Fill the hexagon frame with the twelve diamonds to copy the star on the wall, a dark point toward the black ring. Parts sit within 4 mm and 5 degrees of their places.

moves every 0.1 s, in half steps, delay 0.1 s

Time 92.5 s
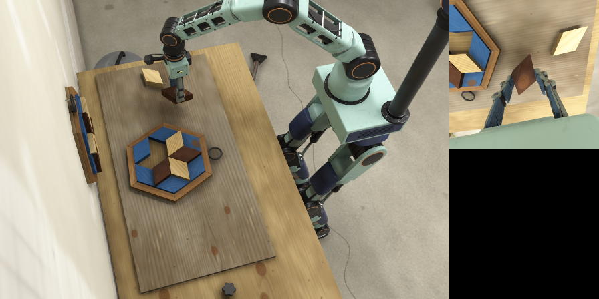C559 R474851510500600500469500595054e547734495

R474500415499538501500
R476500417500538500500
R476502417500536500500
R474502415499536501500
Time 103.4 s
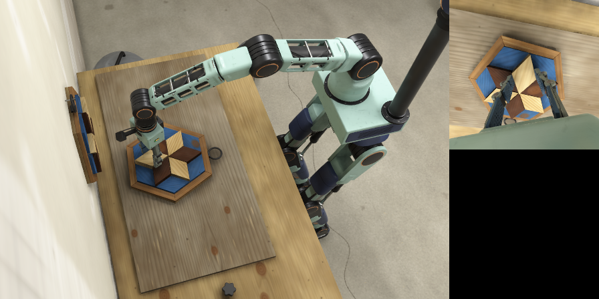C559 R457860455500600500435500576054e538760474

hold
hold
hold
hold
R500482500500500500506
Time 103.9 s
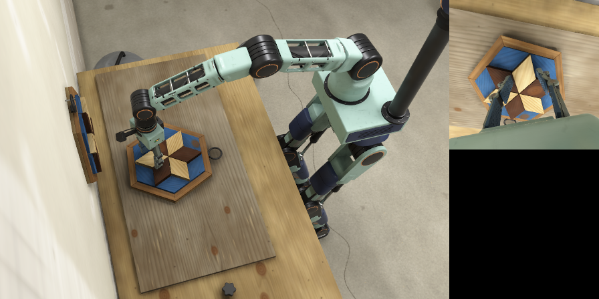C559 R457860455500600500435500576063e538760474

R500460500500500500540
R507438504500500500540e518464498
R516426510500500500540
R531422517500500500538
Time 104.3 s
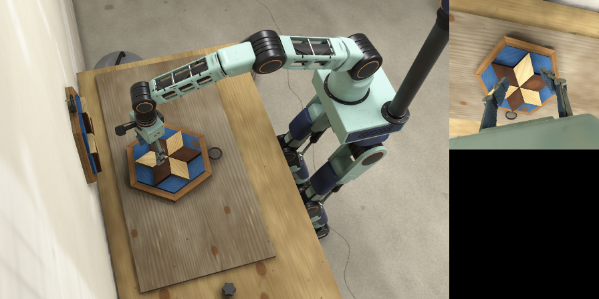C559 R458851456500600500435500576088e540755474

R544424527
R558436532
R565446536
R572454541
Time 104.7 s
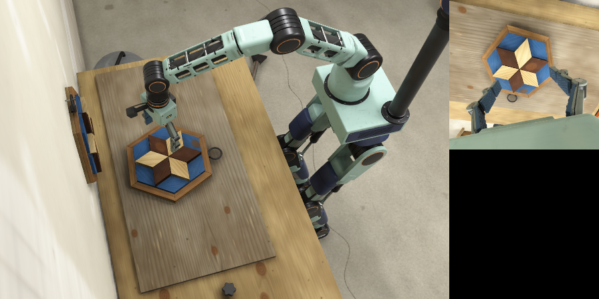C559 R471834463499600500435500576120e553734478

R574460542
R567468538
R554474531
R535482521
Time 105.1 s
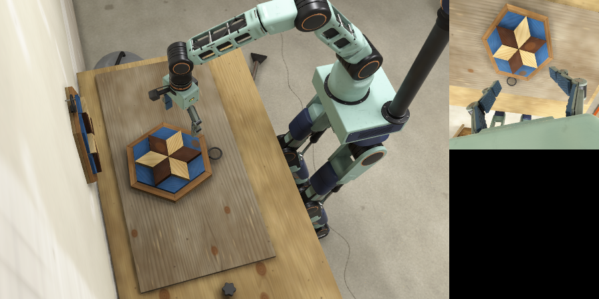C559 R485827471499600499435500576120e565721483

R521490513
hold
R501500501
hold
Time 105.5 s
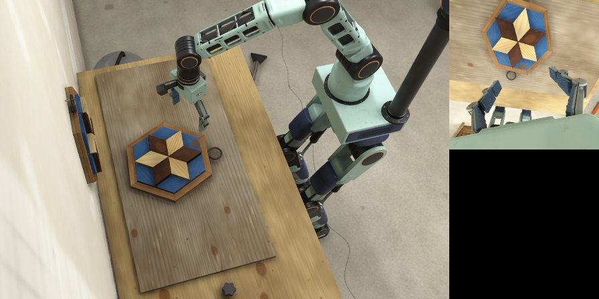C559 R488825472499600500435500576120e567719484

hold
hold
hold
hold
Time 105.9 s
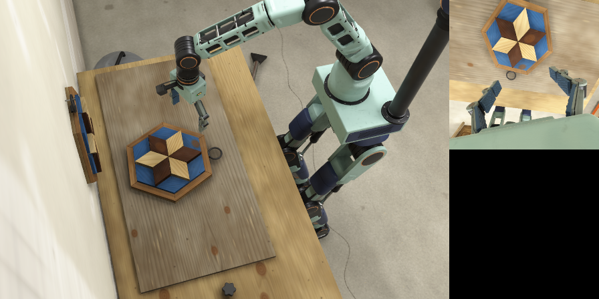C559 R488825472500600500435500576120e567719484

hold
hold
hold
hold
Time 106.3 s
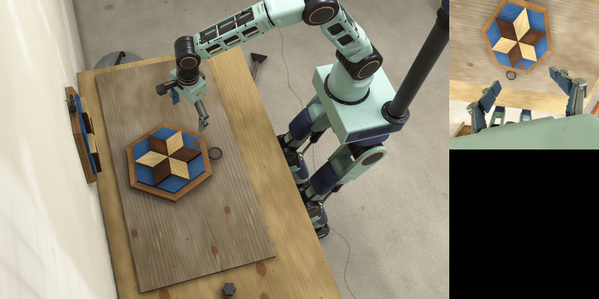C559 R488825472500600500435500576120e567719484

done
